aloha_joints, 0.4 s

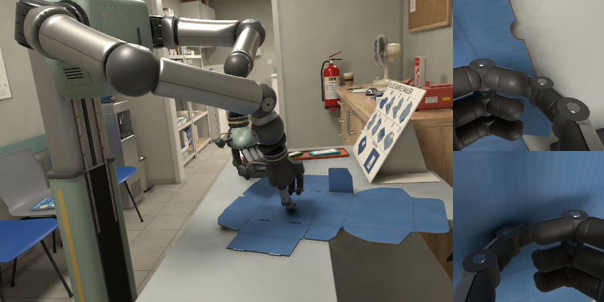R joints 68 22 -94 72 -53 -6 45, 596 -33 18, 11 34 -93, -1 94 34, 0, tips 0 0 144, 23 11 109, 0 11 108, -23 11 108. L joints 84 18 -109 103 -70 -12 148, 444 45 70, 3 -1 -100, -89 45 -3, 0, tips 0 -8 141, 23 -11 108, 0 -11 108, -23 -11 108. Torso joints 829. Base. Camera 825 -963 393, -38 90 -22, 92 37 -10
[1.463, 0.306, -1.903, 1.794, -1.224, -0.215, 2.579, 0.00, 0.000, -0.008, 0.141, 0.023, -0.011, 0.108, 0.000, -0.011, 0.108, -0.023, -0.011, 0.108, 1.192, 0.386, -1.633, 1.253, -0.923, -0.107, 0.779, 0.00, 0.000, 0.000, 0.144, 0.023, 0.011, 0.109, 0.000, 0.011, 0.108, -0.023, 0.011, 0.108, 0.829, 0.000, 0.000, 0.000]

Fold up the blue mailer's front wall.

[1.364, 0.359, -1.933, 1.920, -1.154, -0.465, 2.618, 0.00, 0.000, 0.000, 0.145, 0.023, -0.011, 0.109, 0.000, -0.012, 0.108, -0.023, -0.011, 0.109, 1.185, 0.380, -1.640, 1.242, -0.922, -0.108, 0.774, 0.04, 0.000, -0.011, 0.149, 0.023, 0.011, 0.109, 0.000, 0.012, 0.109, -0.023, 0.011, 0.109, 0.829, 0.000, 0.000, 0.000]
